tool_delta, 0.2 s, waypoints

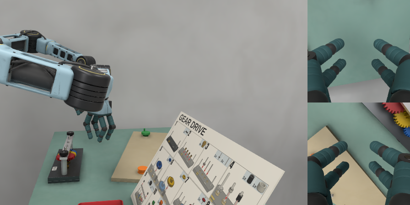R -187 287 899, -2 100 -1, -80 -1 60, 32, tips 19 -24 131, 19 24 131, -19 25 131, -19 -24 131. L -302 260 1167, 0 100 -1, -100 0 1, 43, tips 18 30 131, 19 -29 131, -19 -29 131, -19 30 131. Base. Camera 424, 1 17 98, 100 -3 0

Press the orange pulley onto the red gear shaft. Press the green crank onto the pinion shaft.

R455485549501498498499t500500500i500500500m500500500r500500500 L417481513500499457501t500500500i500500500m500500500r500500500 B499500501
